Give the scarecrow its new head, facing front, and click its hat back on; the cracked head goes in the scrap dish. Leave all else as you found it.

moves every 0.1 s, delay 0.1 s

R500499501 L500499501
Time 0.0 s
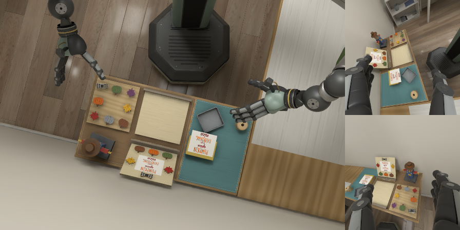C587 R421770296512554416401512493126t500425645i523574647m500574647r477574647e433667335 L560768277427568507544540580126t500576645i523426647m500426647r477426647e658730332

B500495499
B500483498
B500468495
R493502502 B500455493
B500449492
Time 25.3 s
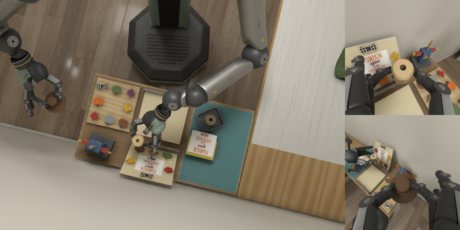C587 R397770277532568434410500456026t500478644i523578645m500522646r477578645e421665331 L467811242444558440427500568041t500530644i523413641m500472646r477421645e572789320

L449485494499503500500e453489484
L450485494499502500500e455484485
L449487494500503501500e455482487
L450490494500504501500e455480489
L455496495500505500500e459480492
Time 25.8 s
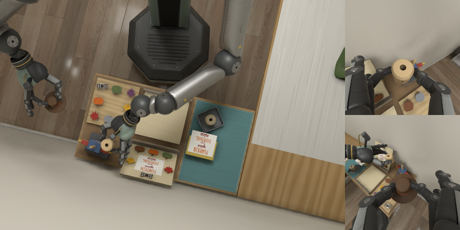C587 R397770277532568434410500456026t500478644i523578645m500522646r477578645e421665331 L436803237441558444431500573041t500530644i523413641m500472646r477421645e546783312

L465501496499505500500e467483495
L478508498
L492511499
L500507501500501500500
hold
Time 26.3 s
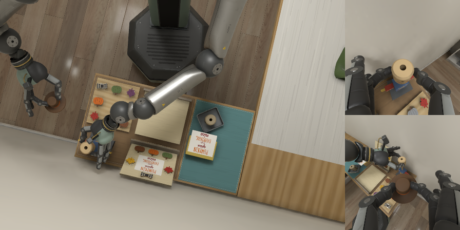C587 R397770277532568434410500456026t500478644i523578645m500522646r477578645e421665331 L419806235437557447436500577041t500530644i523413641m500472646r477421645e532777310

hold
L501499501
hold
hold
hold
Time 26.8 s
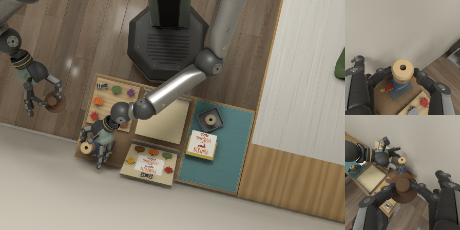C587 R397770277532568434410500456026t500478644i523578645m500522646r477578645e421665331 L419806235437558448437500577041t500530644i523413641m500472646r477421645e532777310

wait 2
L503498501
hold
L503499502
L502499502
hold
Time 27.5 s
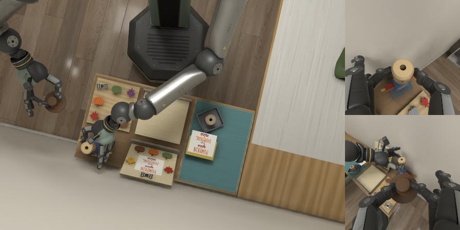C587 R397770277532568434410500456026t500478644i523578645m500522646r477578645e421665331 L420806235437558448437500577041t500530644i523413641m500472646r477421645e532777310

hold
L502502501
L502506501
L502508501
L501507502
L501507502
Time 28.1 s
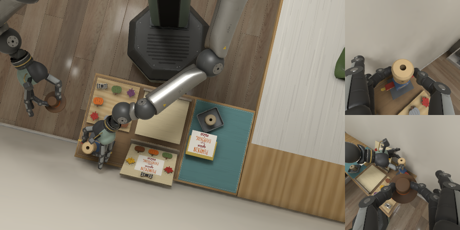C587 R397770277532568434410500456026t500478644i523578645m500522646r477578645e421665331 L420809235437558448437500577041t500530644i523413641m500472646r477421645e532778311

L502506501
L502503501
hold
hold
hold
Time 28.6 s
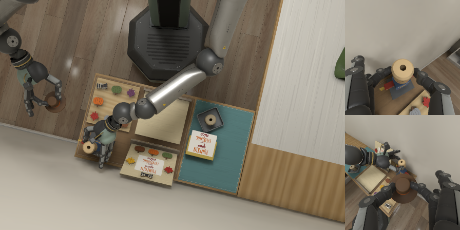C587 R397770277532568434410500456026t500478644i523578645m500522646r477578645e421665331 L420812235437558448437500577041t500530644i523413641m500472646r477421645e532779312

L501507501
L501516501
L502520502
L502521502e498503502
L502517502e498501501
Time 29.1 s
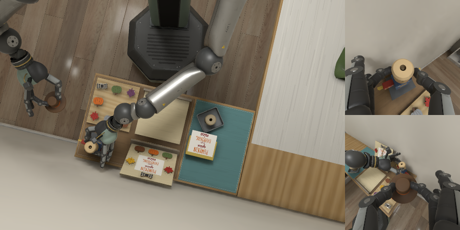C587 R397770277532568434410500456026t500478644i523578645m500522646r477578645e421665331 L420819235437558448437500577041t500530644i523413641m500472646r477421645e532781313

L503511501t500482495m500527490r500499499
L502505502t500494499m500510498r500500499
Lt500501500m500500501r500500501
Lm500499500r500500501
Lt500501500
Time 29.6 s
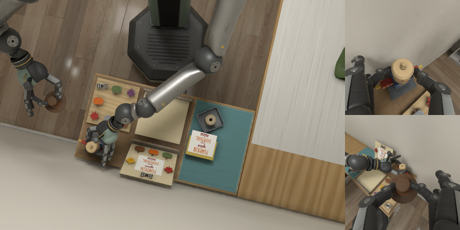C587 R397770277532568434410500456026t500478644i523578645m500522646r477578645e421665331 L420823235437558448437500577044t500532645i523413641m500470647r477420645e532782314

Lt500501500m500500499r500502500
Lt500503500m500498500r500504501
Lt500507500i500495497m500493500r500493496
Li500492494m500494500r500480488
Lt500504500i500492494r500477487
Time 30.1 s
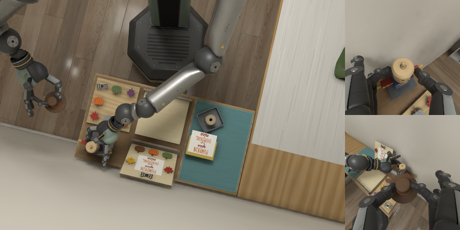C587 R397770277532568434410500456026t500478644i523578645m500522646r477578645e421665331 L420824235437558448437500577050t500535645i523412641m500467646r477428649e532782314

Li500492494r500476483
Li500491493r500485489
R502500500 Lr500490492
R504504495
R507510488 L502498502t500502500i500498498m500498500r500498498
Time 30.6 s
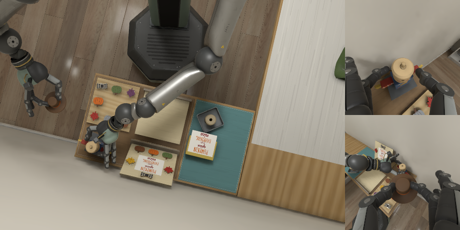C587 R397771277532568434410500456026t500478644i523578645m500522646r477578645e421666331 L420823235437558448437500577058t500538645i523399631m500463646r477399631e532782314

R512519478 L508496506t500506500m500495500
R516526469 L515492511t500506500m500494500
R519529465 L524487518i500498498r500498498
R520531464500501501500e516531473 L531483525r500497497e537514505
R520531464e523538471 L534480528500500501500e538512506
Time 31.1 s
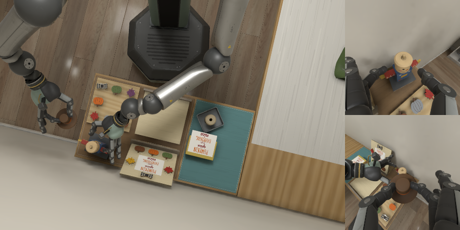C587 R404784261533568435410501456026t500478644i523578645m500522646r477578645e424675321 L428820241437558448436500577068t500543645i523399631m500458646r477400631e540786315

R520532463e527544470 L532479527e534509507
R520532463e528547473 L525484521e524506506
R519531465499500500500e524542480 L516490514
R515529470e514535486 L508494507
R511526478e511531489 L502497503r500496497
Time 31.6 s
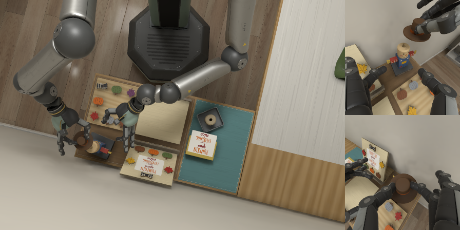C587 R414802242532569435410500456026t500478644i523578645m500522646r477578645e437696308 L441812252437557448436500577069t500544645i523399631m500457646r477400631e556791318

R506520488e510528491
R503516496e506521494 Lr500498498
R502509500
hold
hold
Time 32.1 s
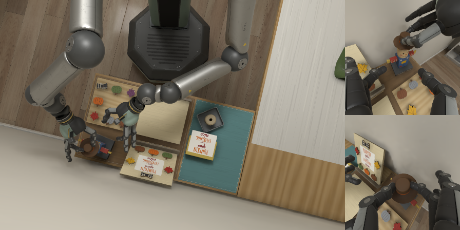C587 R417811237532568434410500456026t500478644i523578645m500522646r477578645e441707304 L441812252437557448436500577069t500544645i523399631m500457646r477397629e556791318

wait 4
R501498501 L500499501
R502498501
hold
hold
hold
R501501501t500521491i500499500r500499500
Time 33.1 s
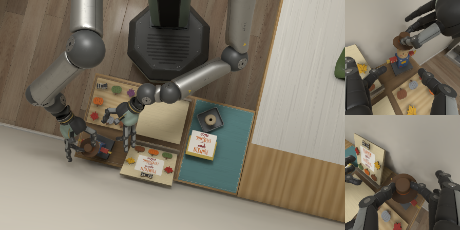C587 R417811237532568434410500456026t500478644i523578645m500522646r477578645e442707304 L440812252437557448436500577069t500544645i523399631m500457646r477397629e556791318

R501503502
R501505502
R501504501
R501502501
hold
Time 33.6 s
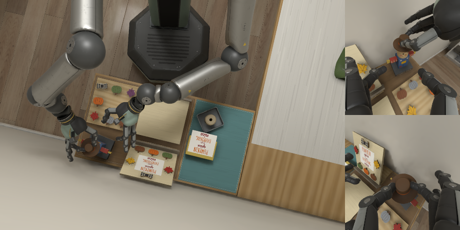C587 R417813237532568434410500456026t500478644i523577645m500522646r477577645e441709304 L440812252437557448436500577069t500544645i523399631m500457646r477397629e556791318

hold
R501503501
R501507501
R501508501
R501507501
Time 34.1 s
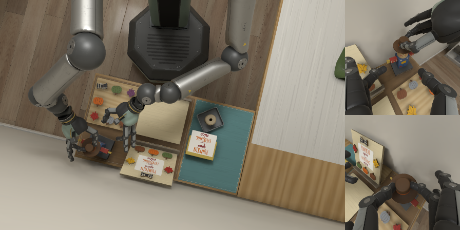C587 R417815237532568434410500456026t500478644i523577645m500522646r477577645e441710303 L440812252437557448436500577069t500544645i523399631m500457646r477397629e556791318

hold
R501506501 L500500500
hold
hold
R501503501
R501500501
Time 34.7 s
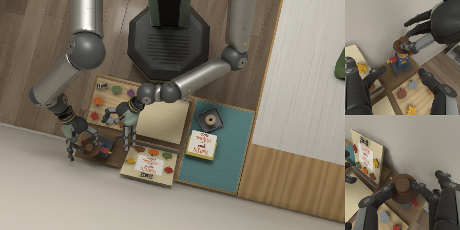C587 R417815237532568434410499456026t500478644i523577645m500522646r477577645e441711303 L440812252437557448436500577069t500544645i523399631m500457646r477397629e556791318

R501498501
R501496501
hold
hold
R501498501t500517494m500473488
R501499501t500506498m500490497
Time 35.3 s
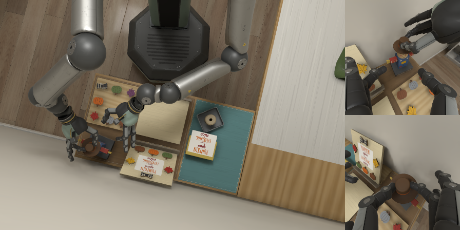C587 R417815237532569434410500456026t500478644i523577645m500522646r477577645e442710303 L440812252437557448436500577069t500544645i523399631m500457646r477397629e556791318

Rt500499500m500500501
Rm500499500
R499495505m500500499
R496489511m500500499
R492482520t500497500i500502499m500502500r500502499
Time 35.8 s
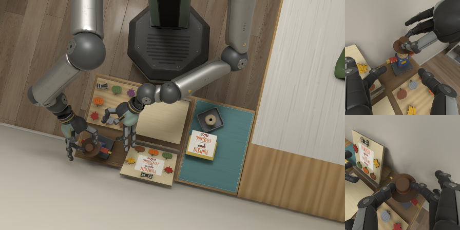C587 R417814238532568434410500456030t500476645i523577645m500524646r477577645e441710303 L440812252437557448436500577069t500544645i523399631m500457646r477397629e556791318

R489477527t500493500i500508496m500506500r500508496e493483504
R486474532t500490500i500516491m500510500r500516491e489481505
R485473534t500488500i500515492m500511500r500515492e487480506
R485475533t500490500i500515490m500509500r500515490e480474509
R487479529i500510492r500510492e477474511
